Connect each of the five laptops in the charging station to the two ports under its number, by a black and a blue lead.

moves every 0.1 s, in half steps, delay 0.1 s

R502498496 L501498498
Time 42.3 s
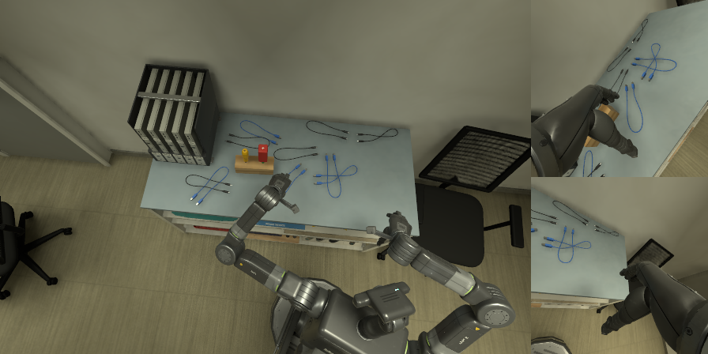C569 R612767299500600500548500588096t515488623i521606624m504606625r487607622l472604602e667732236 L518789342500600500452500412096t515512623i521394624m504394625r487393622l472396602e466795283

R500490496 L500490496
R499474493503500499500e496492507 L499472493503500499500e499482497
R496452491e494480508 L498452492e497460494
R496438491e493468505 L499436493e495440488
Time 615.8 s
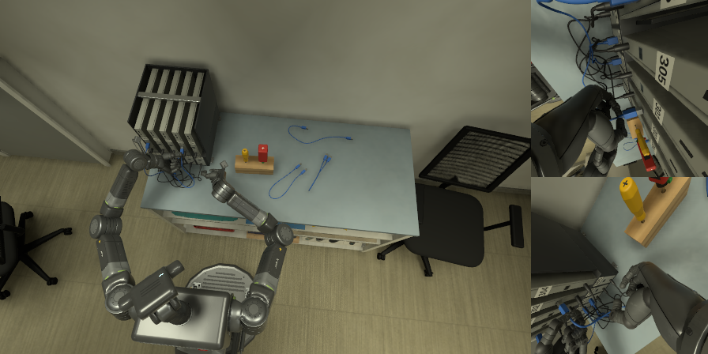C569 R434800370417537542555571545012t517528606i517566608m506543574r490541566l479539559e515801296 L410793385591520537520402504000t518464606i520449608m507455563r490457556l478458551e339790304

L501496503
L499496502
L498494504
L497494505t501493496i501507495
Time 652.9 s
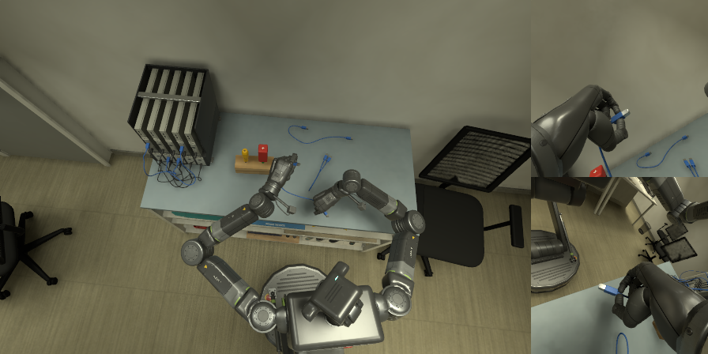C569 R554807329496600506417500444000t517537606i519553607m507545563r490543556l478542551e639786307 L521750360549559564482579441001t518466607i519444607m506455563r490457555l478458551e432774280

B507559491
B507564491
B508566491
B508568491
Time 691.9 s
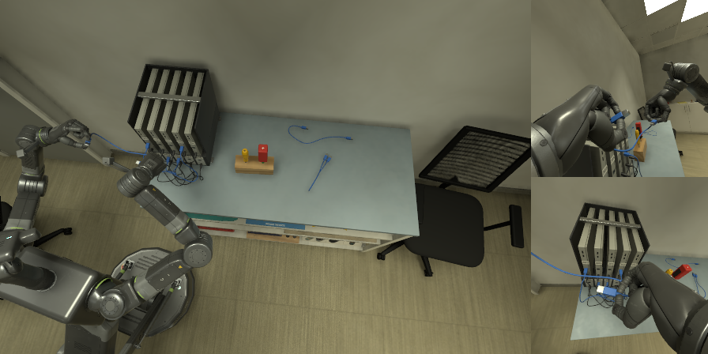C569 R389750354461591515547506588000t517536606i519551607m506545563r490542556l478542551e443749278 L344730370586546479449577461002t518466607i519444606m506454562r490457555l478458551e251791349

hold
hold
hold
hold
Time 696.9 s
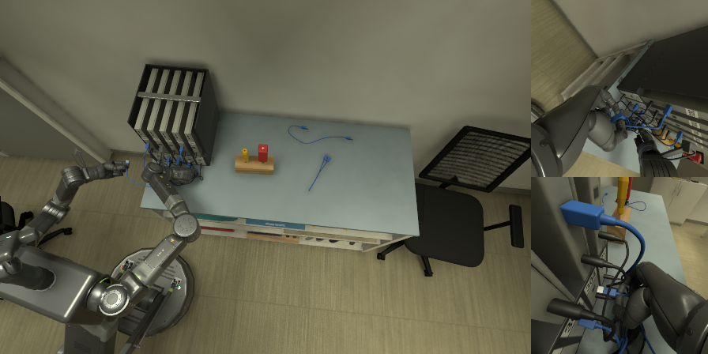C569 R407828384505588547598505481000t517536606i519551607m506545563r490542556l478542551e424780301 L346801377597517514522421443002t517466607i519444607m506454563r490457555l478458551e256827329

R502498505
R502498505
R500498504
R498496504
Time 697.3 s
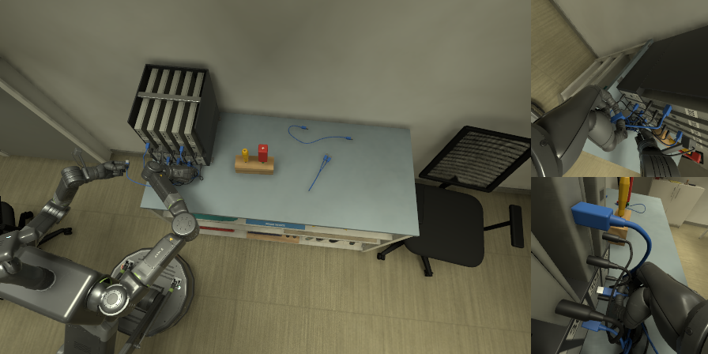C569 R407828385505588547598505481000t517536606i519551607m506545563r490542556l478542551e422780302 L346800377597517514522421443002t517466607i519444607m506454563r490457555l478458551e256827329

R498494504
hold
R498492504
R497492505 L500498500
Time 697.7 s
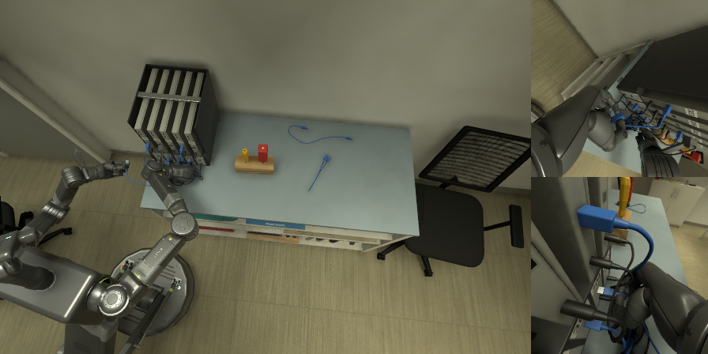C569 R407828386505588547598505480000t517537605i519552608m506545563r490542556l478542551e422780303 L347800377597517514522421443002t517466607i519444607m506454563r490457555l478458551e256827329

R497492510
hold
hold
hold
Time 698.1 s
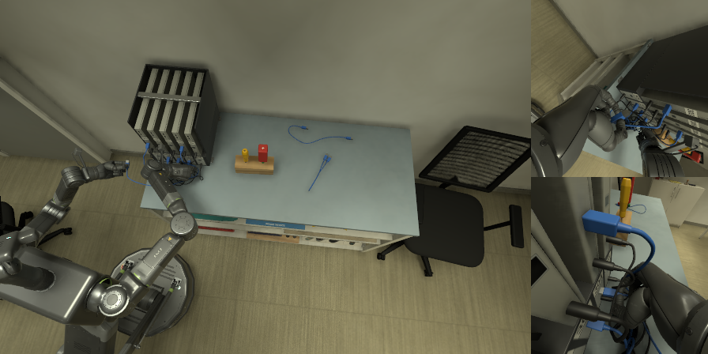C569 R407827386505588547598505480000t517537605i519552608m506545563r490542556l478542551e421780303 L347800377597517514522421443002t517466607i519444607m506454563r490457555l478458551e256827329

hold
hold
R495494509
R494494515
R494494520
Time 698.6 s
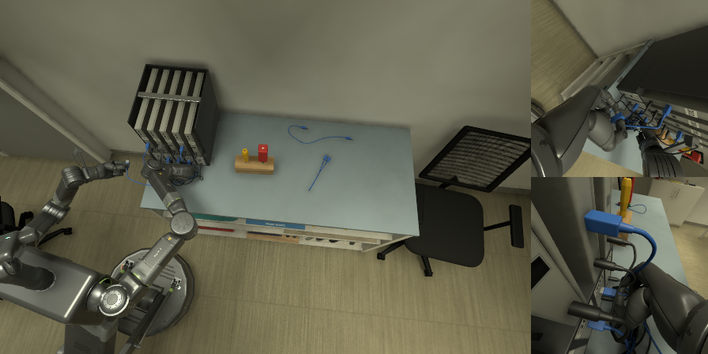C569 R407827387505588547598505480000t517537605i519552608m506545563r490542556l478542551e420779304 L347800377597517514522421443002t517466607i519444607m506454563r490457555l478458551e256827329

R494494520
R495494518
hold
R497496510
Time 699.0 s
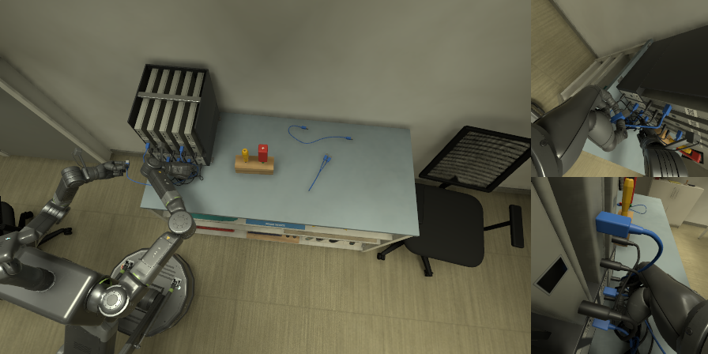C569 R406827388505588546598505480000t517537605i519552607m506545563r490542556l478542551e419780305 L347800377597517514522421443002t517466607i519444607m506454563r490457555l478458551e256827329

R497496505
R498496499
R498496495
hold
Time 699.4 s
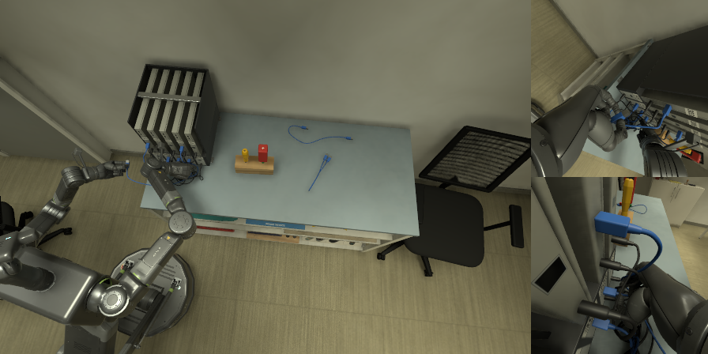C569 R406827388505588547598505480000t517537605i519552608m506545563r490542556l478542551e420780304 L347800378597517514522421443002t517466607i519444607m506454563r490457555l478458551e256827329

hold
hold
Rt502509495i502491494r500501500
Rt501501499i500502498m500499505r500500502l501499503
Rt500492500i498514500m500499509r500498505l501498507
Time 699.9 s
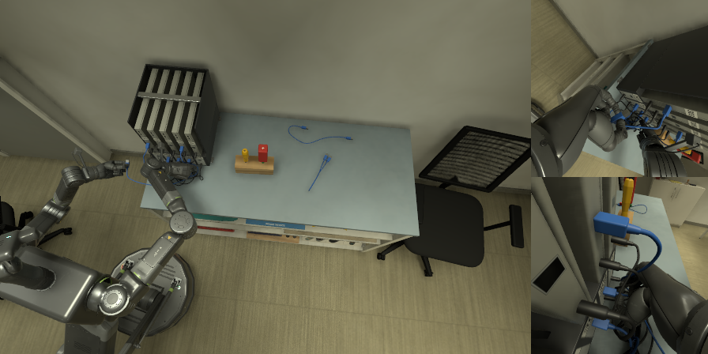C569 R406827388505588547598505480000t517537605i519553608m506545564r490543557l478542552e420780304 L347800378597517514522421443002t517466607i519444607m506454563r490457555l478458551e256827329

R499498497t500488501i498517500m500499506r500498509l501498505
Rt500486501i498516500m500500503l500499503
Rt500488501i499507500m500500502l500500502
Rm500500504r500500502
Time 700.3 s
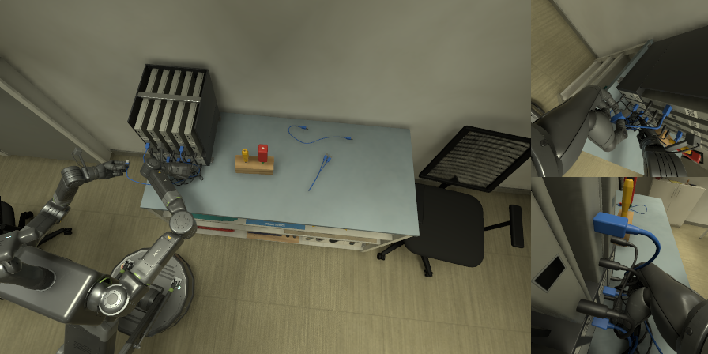C569 R406827388505588547598505480016t517526606i517570607m506544570r490540565l478540557e420780304 L346800377597517514522421443002t517466607i519444607m506454563r490457555l478458551e256827329

Rt500494501l500500502
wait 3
Rt499497501
hold
hold
R496498500t500498500
hold
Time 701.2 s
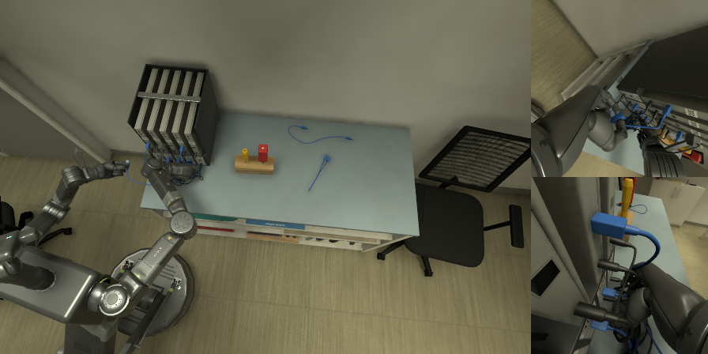C569 R407827388505588547598505480019t517523606i517570607m506544574r490540566l478540559e420780304 L347800377597517514522421443002t517466607i519444607m506454563r490457555l478458551e256827329

Rt500498500
R496498500t500498500
hold
Rt500498500
Rt500498500
hold
R496494498
R496488495
R495474484501498498500
R493454471501496498500t500498500e520476488
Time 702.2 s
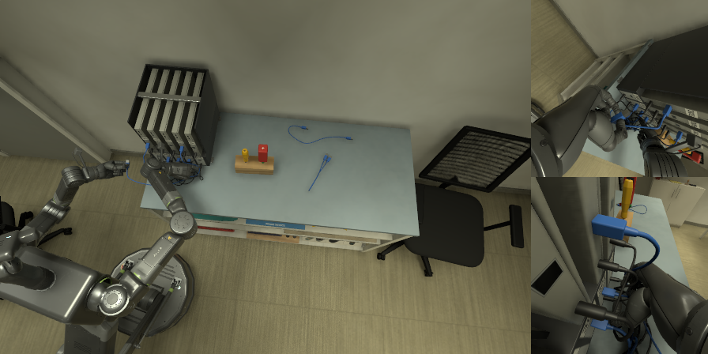C569 R406825387505588547598505481019t517523606i517570607m506544574r490540566l478540559e421779303 L347801378597517514522421443002t517466607i519444607m506454563r490457555l478458551e256827329

R493446446500486496500e543470471
R494454418500470491500t500501500e567474447
R493462399502458496500e587482422
R490450395508454511500e593482402
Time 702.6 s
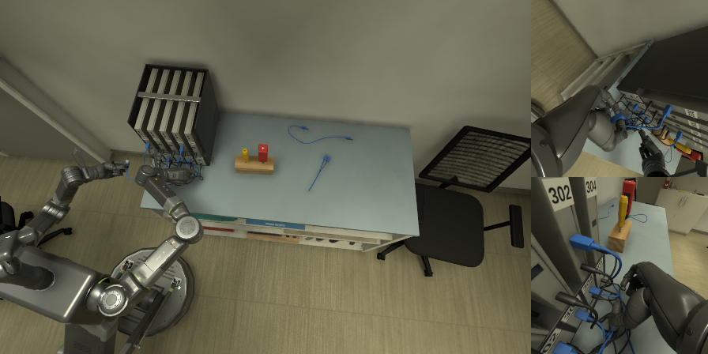C569 R404817374501588548600501497019t517523606i517570607m506544574r490540566l478540559e432774295 L346800377598517514522421443002t517466607i519444607m506454563r490457555l478458551e256827329

R487428418513462532500t500501500e582480401
R486408454514478550500e559480418
R485396490513494564500e537484443 L507490499498500499500
R486394506511502572500e525488457 L520476504494502494500
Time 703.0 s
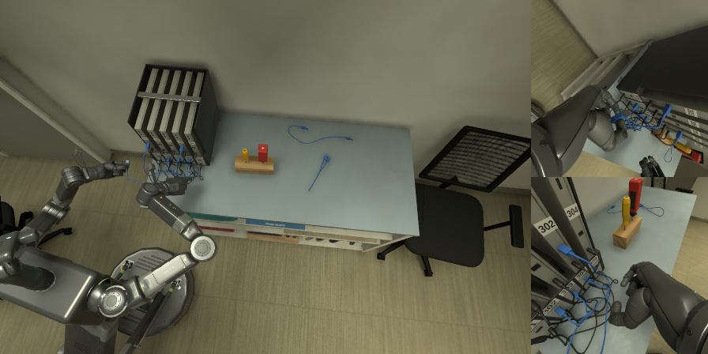C569 R400798364464576554593533515018t517524606i517570607m506544574r490540566l478540559e445770279 L347800377598517514522421443002t517466607i519444607m506454563r490457555l478458551e256826329

R485398510512504575500e517494468 L544456507489504492500
R485398510512506575500e515498472 L565434510484506487500
R483400511513506573500 L583418510481510485500
R478400511511506572500 L591410512480510482500e586436551
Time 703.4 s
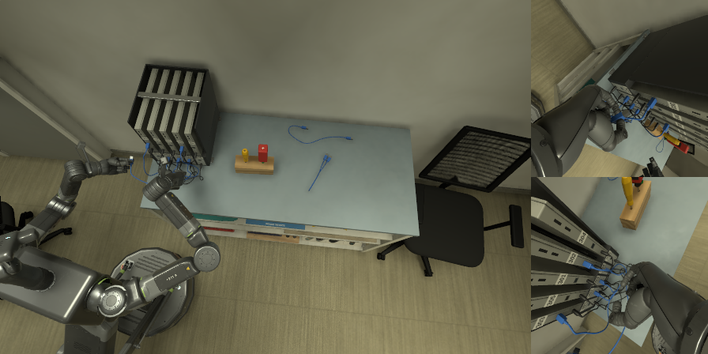C569 R397781366439550561571568515018t517524606i517570607m506544574r490540566l478540559e448770273 L358789379599511509514414450002t517466607i519444607m506454563r490457555l478458551e269820336

R462416516510504562500 L589410511480510482500e571426549
R440440523509502548500 L585412511479508484500t500494497i501507495e570426539
R427468527506502531500 L572422509481508485500t501492497i502508495e568436525
R430490524 L555440507486506488500t501491496i502509494
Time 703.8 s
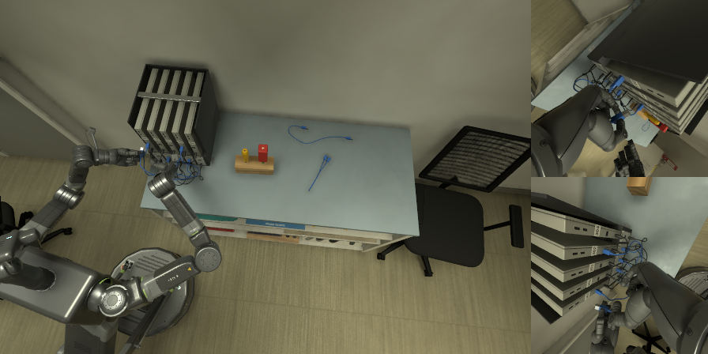C569 R385767371427523565544588518018t517524606i517570607m506544574r490540566l478540559e446771277 L377771382600500501501407463002t517466607i519444607m506454563r490457555l478458551e283807344

R448500517 L534464504491504491500t501490495i502510493
L515480501t500494497i501507495
R490498502 Lt500495498i500506497
L496496498i500506497
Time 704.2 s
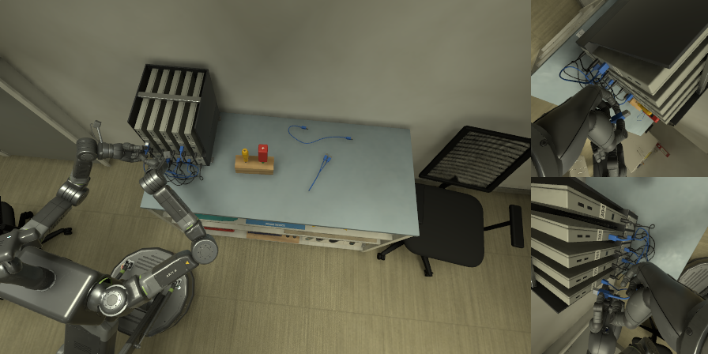C569 R380768373427523565544588519018t517524606i517570607m506544574r490540566l478540559e443771281 L380768382600497500498406466002t517466607i519444606m506454563r490457555l478458551e288803344

hold
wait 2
R496498498 L496498500
hold
L496498500
